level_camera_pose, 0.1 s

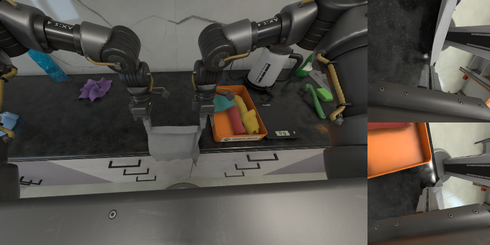R 78 425 275, 2 95 -32, 5 -32 -94, 2. L -144 426 264, 2 94 -33, 5 -33 -94, 3. Base. Head -3 56. Camera 522, 0 83 56, 100 0 0
R519606319502595468505468406002 L464606316502594467505467406003 B500500500 E500500

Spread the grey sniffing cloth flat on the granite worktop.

R519608322502595468505468406006 L464608319502595468505468405006
